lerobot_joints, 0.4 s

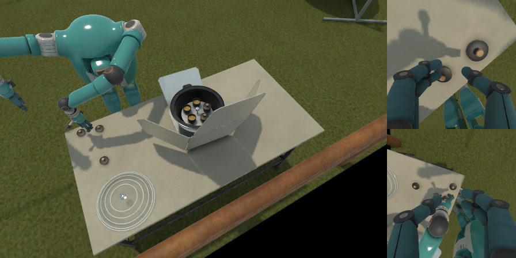R joints 113 92 -77 105 -66 102 6, 408 -341 401, 1 1 -100, -83 -56 -1, 33, tips 0 -26 146, 12 25 147, -12 24 147. L joints 104 -1 -92 67 -86 72 -41, 371 -187 85, 0 1 -100, -64 -77 -1, 34, tips 0 26 145, 12 -24 146, -12 -25 147. Torso joints 468. Base. Camera 1197 291 1185, -51 13 -85, 25 97 0
{"right_j1.pos": 113.4, "right_j2.pos": 92.1, "right_j3.pos": -76.8, "right_j4.pos": 105.3, "right_j5.pos": -66.1, "right_j6.pos": 101.5, "right_j7.pos": 6.2, "right_grip.pos": 26, "right_thumb_x.pos": 0.0, "right_thumb_y.pos": -25.6, "right_thumb_z.pos": 145.6, "right_index_x.pos": 11.5, "right_index_y.pos": 24.7, "right_index_z.pos": 146.6, "right_middle_x.pos": -11.5, "right_middle_y.pos": 24.2, "right_middle_z.pos": 146.7, "left_j1.pos": 104.1, "left_j2.pos": -0.6, "left_j3.pos": -92.2, "left_j4.pos": 67.2, "left_j5.pos": -86.3, "left_j6.pos": 71.7, "left_j7.pos": -41.1, "left_grip.pos": 27, "left_thumb_x.pos": 0.0, "left_thumb_y.pos": 26.3, "left_thumb_z.pos": 145.0, "left_index_x.pos": 11.5, "left_index_y.pos": -24.5, "left_index_z.pos": 146.4, "left_middle_x.pos": -11.5, "left_middle_y.pos": -25.0, "left_middle_z.pos": 147.0, "t1.pos": 467.9, "forward.pos": 0.0, "left.pos": 0.0, "turn_left.pos": 0.0}

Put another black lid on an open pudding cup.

{"right_j1.pos": 113.5, "right_j2.pos": 91.6, "right_j3.pos": -76.8, "right_j4.pos": 105.2, "right_j5.pos": -66.1, "right_j6.pos": 101.7, "right_j7.pos": 6.5, "right_grip.pos": 26, "right_thumb_x.pos": 0.0, "right_thumb_y.pos": -25.9, "right_thumb_z.pos": 145.5, "right_index_x.pos": 11.5, "right_index_y.pos": 25.0, "right_index_z.pos": 146.6, "right_middle_x.pos": -11.5, "right_middle_y.pos": 25.0, "right_middle_z.pos": 146.6, "left_j1.pos": 104.0, "left_j2.pos": -0.2, "left_j3.pos": -92.3, "left_j4.pos": 67.7, "left_j5.pos": -86.4, "left_j6.pos": 71.5, "left_j7.pos": -41.0, "left_grip.pos": 27, "left_thumb_x.pos": 0.0, "left_thumb_y.pos": 26.2, "left_thumb_z.pos": 145.0, "left_index_x.pos": 11.5, "left_index_y.pos": -24.8, "left_index_z.pos": 147.1, "left_middle_x.pos": -11.5, "left_middle_y.pos": -25.3, "left_middle_z.pos": 146.5, "t1.pos": 467.9, "forward.pos": -3.8, "left.pos": -25.9, "turn_left.pos": -6.6}
